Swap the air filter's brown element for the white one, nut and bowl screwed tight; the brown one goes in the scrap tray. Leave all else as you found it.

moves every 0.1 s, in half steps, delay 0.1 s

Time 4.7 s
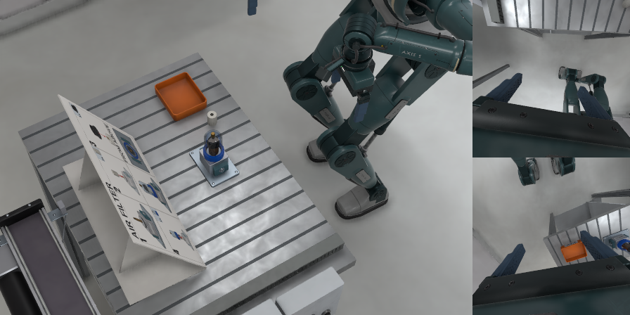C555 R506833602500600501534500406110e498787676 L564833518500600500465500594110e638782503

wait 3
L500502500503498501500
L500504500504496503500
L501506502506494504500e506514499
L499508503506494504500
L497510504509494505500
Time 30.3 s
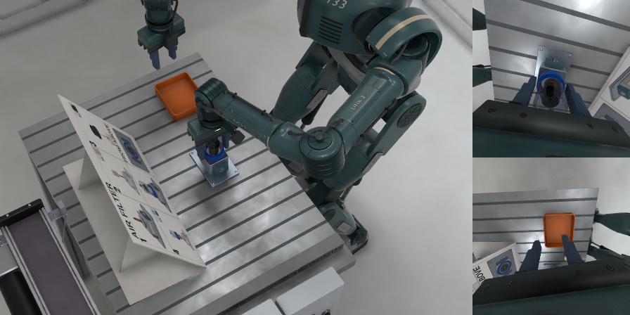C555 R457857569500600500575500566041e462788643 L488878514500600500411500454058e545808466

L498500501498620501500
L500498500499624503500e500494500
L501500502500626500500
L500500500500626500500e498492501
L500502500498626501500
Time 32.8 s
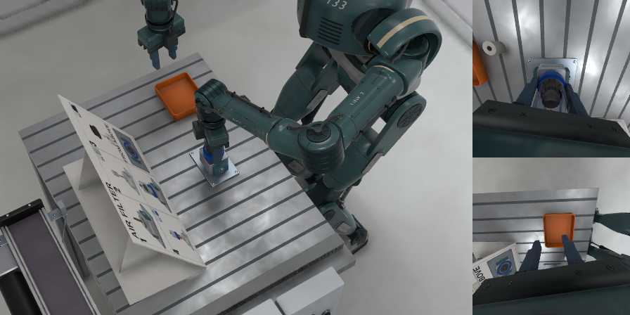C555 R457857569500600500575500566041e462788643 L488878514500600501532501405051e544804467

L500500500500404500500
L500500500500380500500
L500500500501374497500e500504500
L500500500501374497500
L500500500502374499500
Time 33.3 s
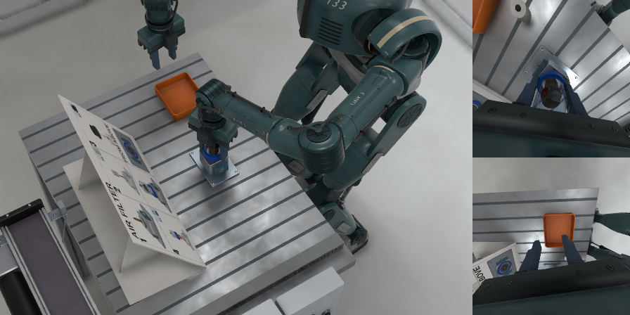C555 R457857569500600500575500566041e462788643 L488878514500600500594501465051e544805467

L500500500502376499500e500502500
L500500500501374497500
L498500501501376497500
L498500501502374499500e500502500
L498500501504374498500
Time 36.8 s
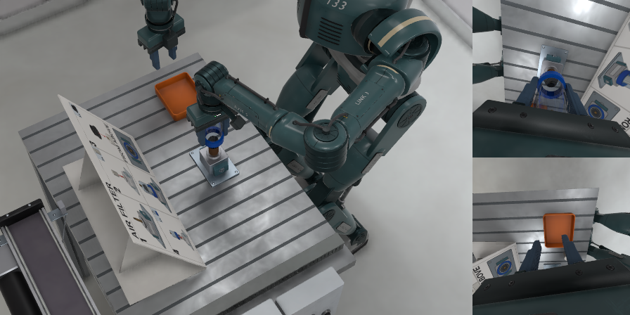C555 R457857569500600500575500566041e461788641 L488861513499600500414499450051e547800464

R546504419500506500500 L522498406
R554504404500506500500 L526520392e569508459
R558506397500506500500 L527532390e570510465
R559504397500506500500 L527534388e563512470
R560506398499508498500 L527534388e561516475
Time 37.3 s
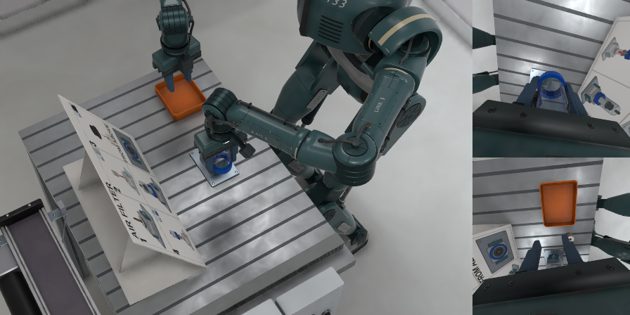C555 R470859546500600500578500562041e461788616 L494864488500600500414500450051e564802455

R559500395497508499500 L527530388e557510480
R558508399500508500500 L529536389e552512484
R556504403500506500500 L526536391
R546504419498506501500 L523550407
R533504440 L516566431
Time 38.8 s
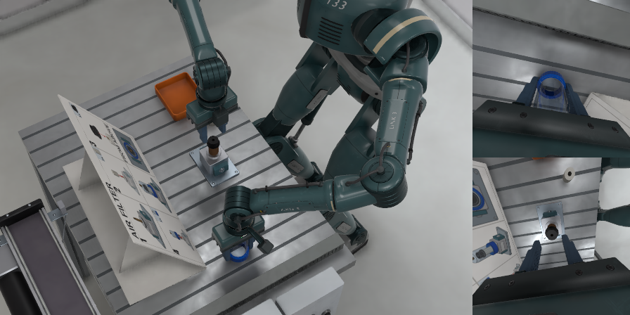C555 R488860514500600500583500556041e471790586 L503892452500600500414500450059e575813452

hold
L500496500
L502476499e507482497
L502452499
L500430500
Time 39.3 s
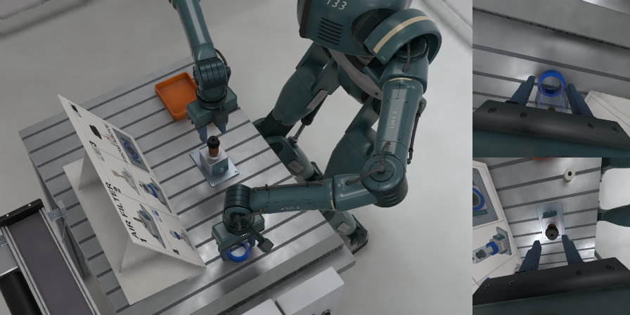C555 R488860514500600500583500556041e471790586 L503887452500600500414500450064e576810452

L501422502
L501418502
L500418500500500500478
L500424500
L500434500e504470500
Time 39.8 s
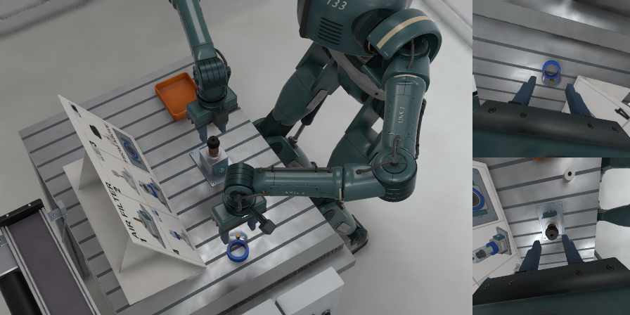C555 R488860514500600500583500556041e471790586 L503866452500600500414500450049e579803451

L500446500
L500458500
L500476500
hold
hold
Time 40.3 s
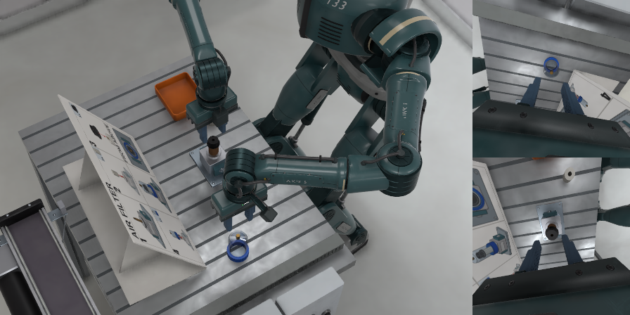C555 R488860514500600500583500556041e471790586 L503857452500600500414500450042e579799451

hold
R501512502
R501526506
R501534506
R499536503
R500528500
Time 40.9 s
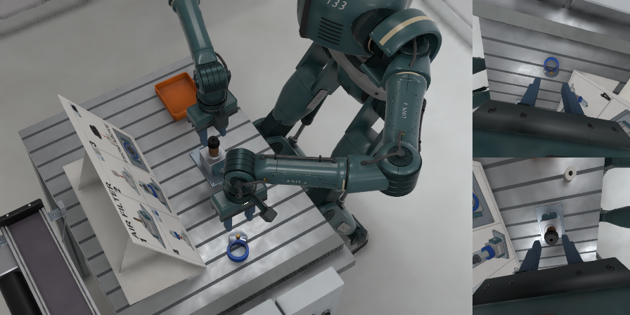C555 R488866515500600500583500556041e470793586 L503857452500600500414500450042e579799451

R500518500502500499471
hold
hold
hold
hold
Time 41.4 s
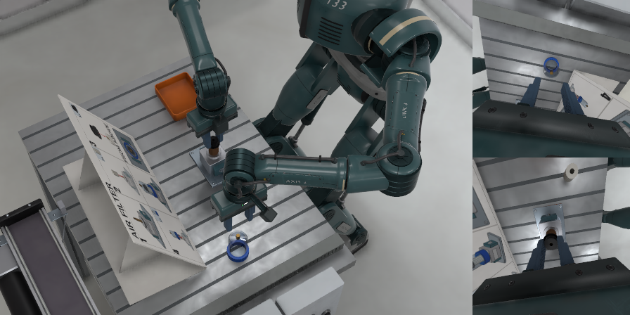C555 R488868515500600501583499556023e470795585 L503857452500600500414500450042e579800451

hold
R500500500498496501500
R500500500498478501500
R500500500500452500500
R500500500500420500500
R500500500500396500500
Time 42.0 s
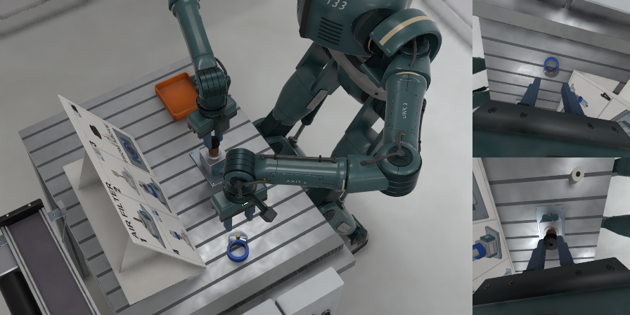C555 R488868515500600500568500574023e470796586 L503857452500600500414500450042e579799451

R500500500500382500500
R500500500500380500500
R500500500500382500500
R500500500500382500500
R500500500498382501500
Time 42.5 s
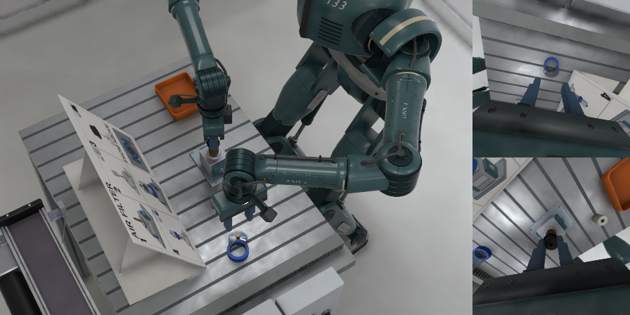C555 R488868515500600501471499596023e470798586 L503857452500600500414500450042e579799451

R500500500498382501500
R500500500500380500500
R500500500500380500500
R500500500500382500500
R500500500500382500500
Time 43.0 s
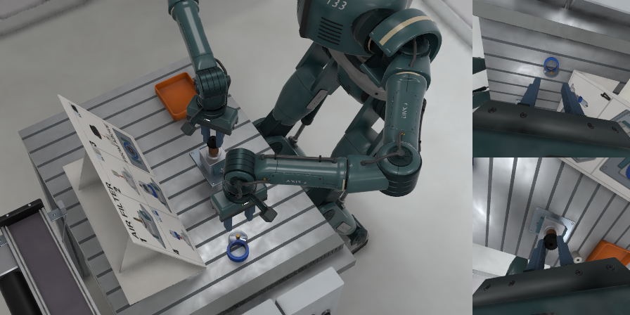C555 R488868515500600500402500521023e469800586 L503857452500600500414500450042e579799451

R500500500500382500500
R500500500500382500500
R500498500500380500500
R500498500500380500500
R500498500500380500500e500498500
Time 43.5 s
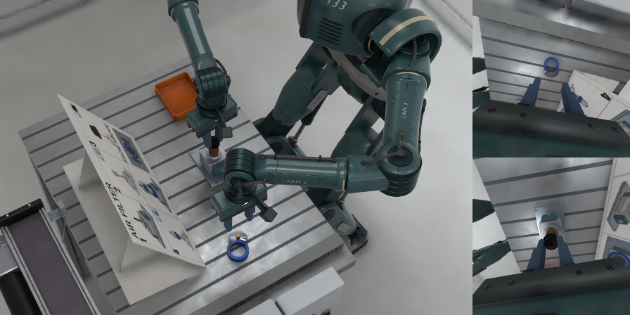C555 R488868515500600500434500425023e469801587 L503857452500600500414500450042e579800451

R500498500500382500500
R500498500500382500500
R500498500498382501500
R500498500498382501500
R500498500500382500500
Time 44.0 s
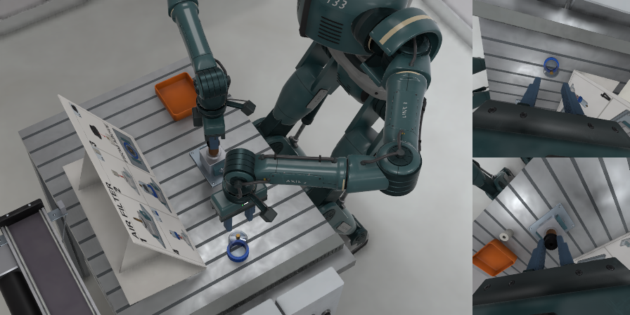C555 R488868515500600500533500406023e469802587 L503857452500600500414500450042e579799451

R500498500500382500500
R500498500500380500500
R500498500500380500500
R500498500500388500510
R500498500500428500508
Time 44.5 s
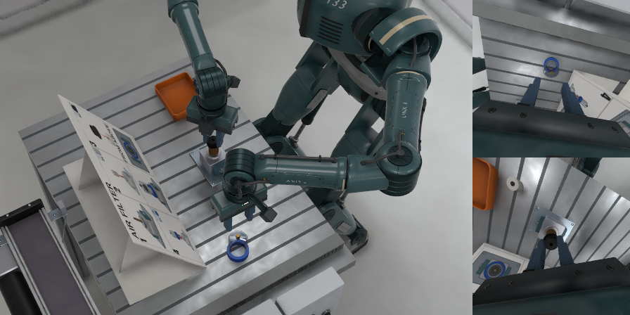C555 R488868515500600500599500483024e469802587 L503857452500600500414500450042e579799451

R500500500
R500502500500496500500
R500502500500508500500
R500500500500550500500
R500500500500596500500
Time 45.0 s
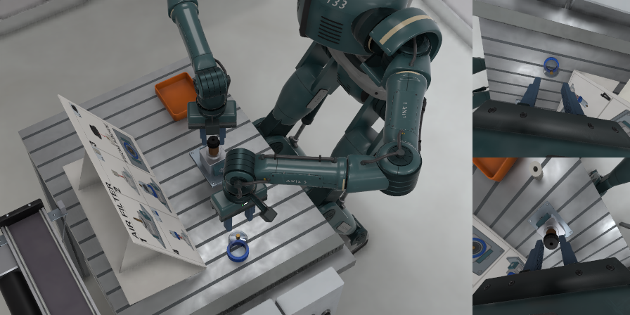C555 R488868515500600500600500499031e469803587 L503857452500600500414500450042e579799451

R500500500500620500500
R500500500500624500500e500492500 Le498500501
R500500500500624500500
R502500499499626498500
R502500499499626498500
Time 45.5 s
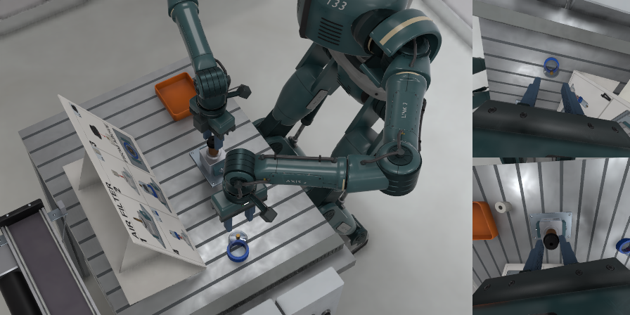C555 R488868515500600500548500412031e469801587 L503857452500600500414500450042e579799451

R500500500500624500500
R500500500502624499500
R500500500502626499500
R500500500500626500500
R500500500500624500500
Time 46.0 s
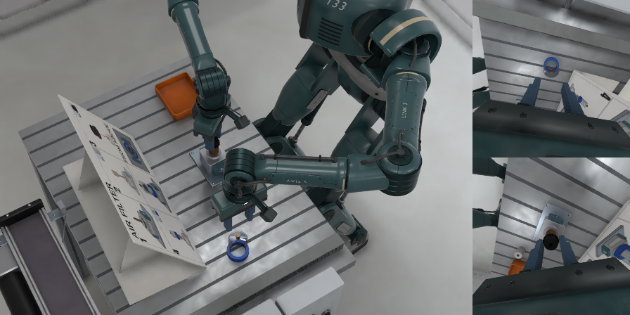C555 R488868515500600501441501419031e469801586 L503857452500600500414500450042e579799451

R498500501500624500500
R498500501500626500500e500490500
R500500500500626500500
R502498499500626500500
R500500500500624500500
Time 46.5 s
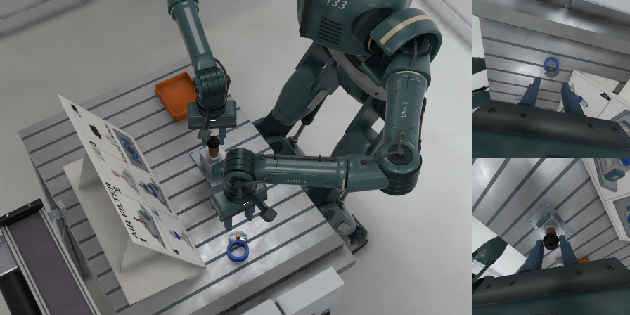C555 R488868515500600500401500517031e469799586 L503857452500600500414500450042e579798451

R500500500500626500500
R500500500500626500500
R500500500500624500500e502488499
R500500500500624500500
R500500500500618500500
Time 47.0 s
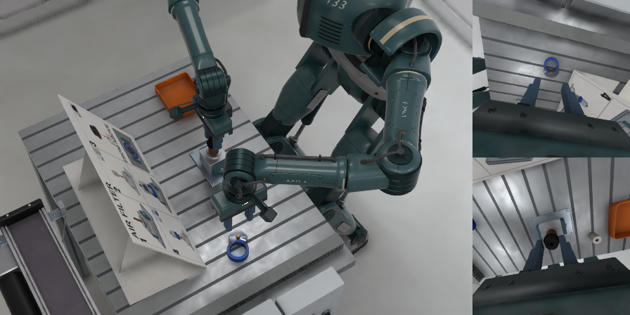C555 R488868515500600500472500596031e470797586 L503857452500600500414500450042e579799451

R500500500500576500500
R500500500500530500500
hold
hold
R500500500500500500481
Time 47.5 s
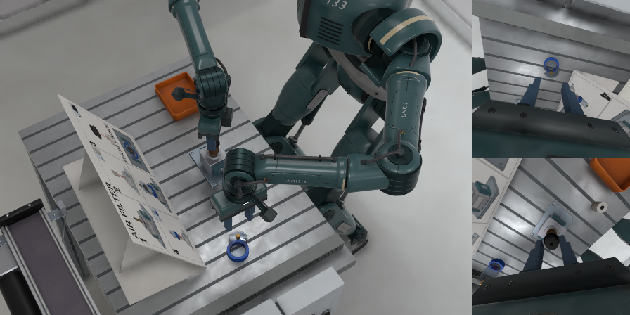C555 R488868515500600500517500599031e470796586 L503857452500600500414500450042e579799451

hold
hold
hold
R500500500499490498500
R500500500499450498500
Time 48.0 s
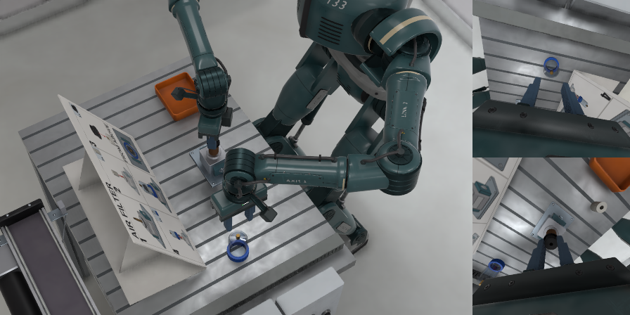C555 R488868515500600500515500599023e470797586 L503857452500600500414500450042e579799451

R500500500500404500500
R500500500500380500500
R500500500500376500500
R500500500498376501500
R500500500498374501500
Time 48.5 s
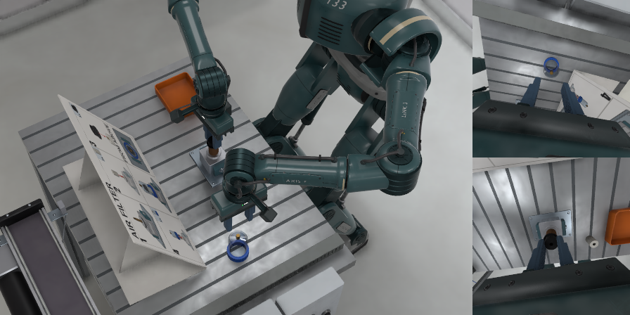C555 R488868515500600500426500567023e469799586 L503857452500600500414500450042e579799451

R500500500500374500500
R500500500500374500500
R500500500500374500500
R500500500498376501500
R500500500498376501500
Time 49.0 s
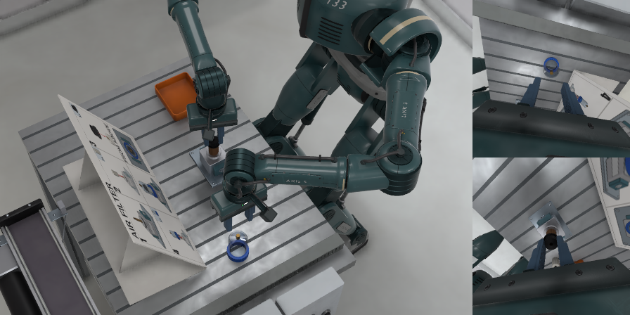C555 R488868515500600500407500462023e469800587 L503857452500600500414500450042e579799451

R500500500498376501500
R500500500498374501500
R500500500498374501500
R500500500498374501500
R500500500498374501500
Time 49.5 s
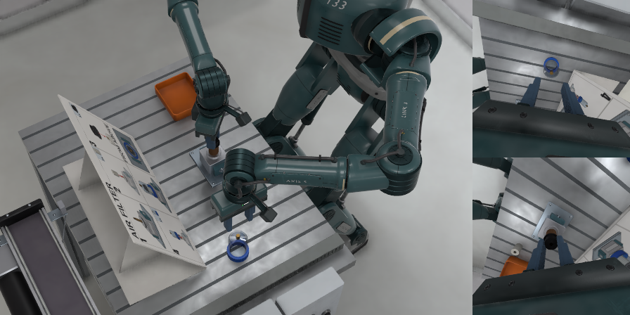C555 R488868515500600501494501400023e469802587 L503857452500600500414500450042e579799451

R500500500498376501500
R500500500498376501500
R500500500500374500500
R500500500500374500500
R500500500500374500500
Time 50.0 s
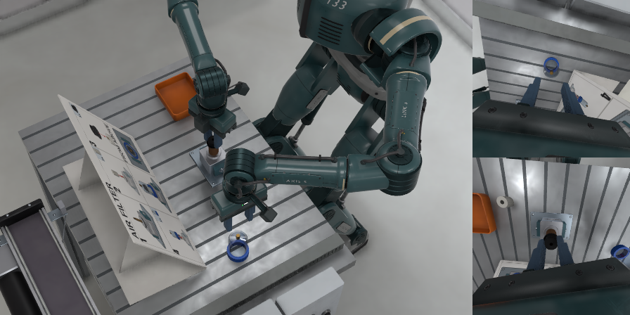C555 R488868515500600500587500451023e469803587 L503857452500600500414500450042e579799451

R500500500500384500510
R500500500500424500508
R500500500500470500500
hold
R500500500500508500500e500492500
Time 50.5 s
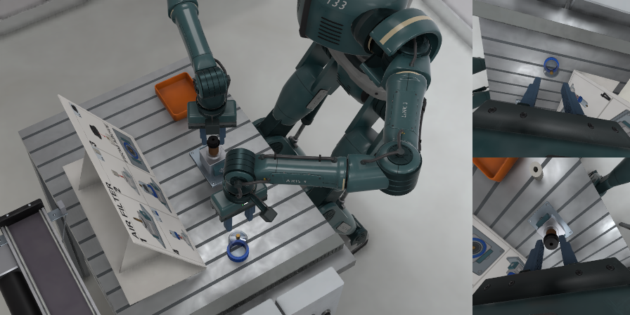C555 R488868515500600500600500505031e469803587 L503857452500600500414500450042e579799451

R500500500500550500500 Le500502500
R500498500500596500500
R500500500500620500500
R500498500500624500500
R500500500500624500500
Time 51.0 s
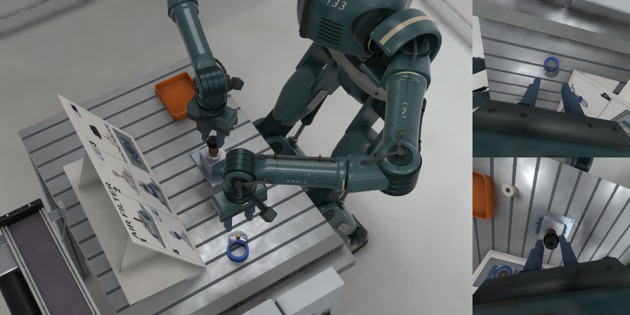C555 R488868515500600500574500433031e469802587 L503857452500600500414500450042e579799451

R500500500500624500500e500492500
R500500500500624500500 Le500502500
R500500500499626498500e500492500
R500502500499626498500
R499498498500624500500
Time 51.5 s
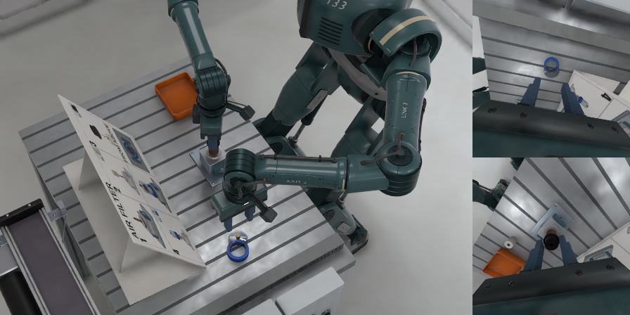C555 R488867515500600500472500404031e469801587 L503857452500600500414500450042e579799451

R501500502502624499500
R500500500500626500500
R498500501500626500500
R500500500500624500500
R500500500500626500500
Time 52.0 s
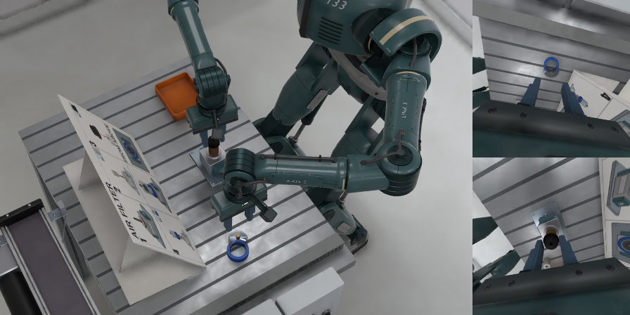C555 R488868515500600500401500483031e469800587 L503857452500600500414500450042e579799451

R500500500500626500500
R500500500500626500500e502486499
R500500500500626500500
R502500499500624500500
R500500500499624498500
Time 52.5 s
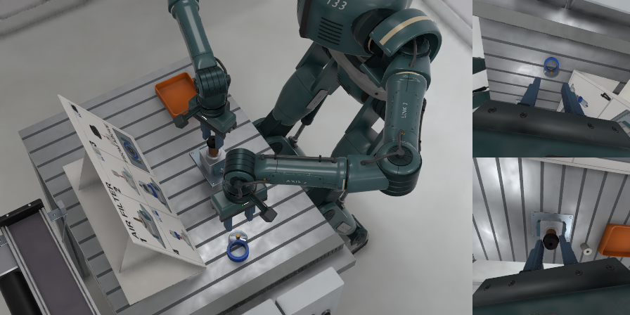C555 R488868515500600500442500582031e469797586 L503857452500600500414500450042e579799451

R500500500499624498500
R498500501502618499481
R500500500502574499500
R500500500500530500500
hold
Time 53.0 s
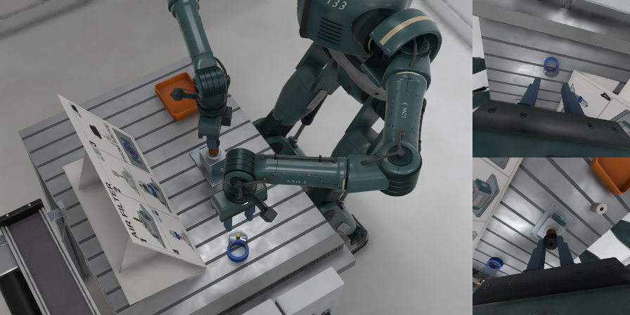C555 R488868515500600500516500599023e470796586 L503857452500600500414500450042e579799451

R500500500500492500500
R500500500500450500500
R500500500500404500500
R500500500500380500500
R500500500498376501500
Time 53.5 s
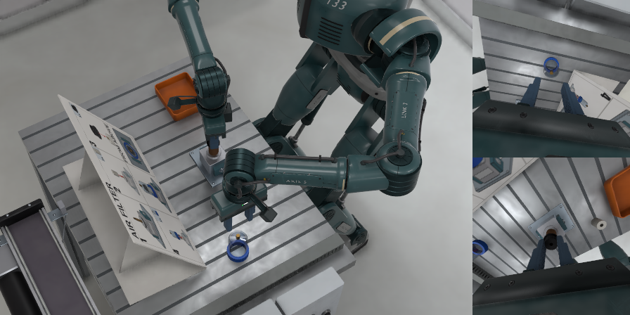C555 R488868515500600500462500592023e469798586 L503857452500600500414500450042e579799451

R500500500498374501500
R500500500498374501500
R500500500498376501500
R500500500498376501500
R500500500500374500500
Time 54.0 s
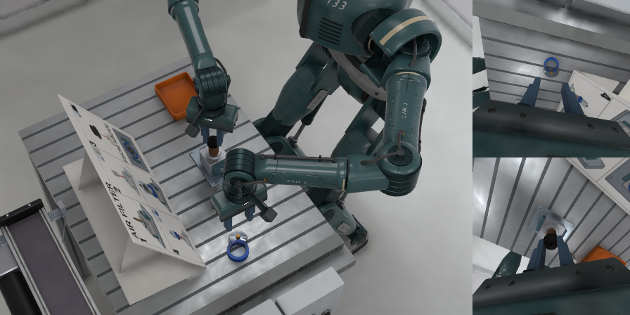C555 R488867515500600500400500506023e469800586 L503857452500600500414500450042e579799451

R500500500500374500500
R500500500498374501500
R500500500498376501500
R498500501500376500500
R498500501500374500500
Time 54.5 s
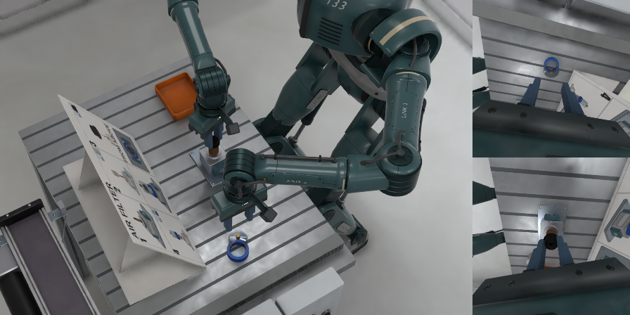C555 R488867515500600500451501413023e469801587 L503857452500600500414500450042e579799451

R498500501498376501500
R500500500498376501500e500494500
R500500500498376501500
R500500500498374501500
R500498500500374500500
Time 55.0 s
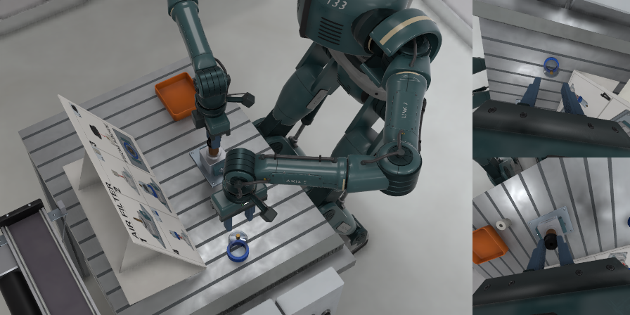C555 R488867515500600500557500418023e469801587 L503857452500600500414500450042e579799451

R500498500500374500500
R500498500498374501500
R500498500498384501500
R500498500500426500500
R500498500500470500500
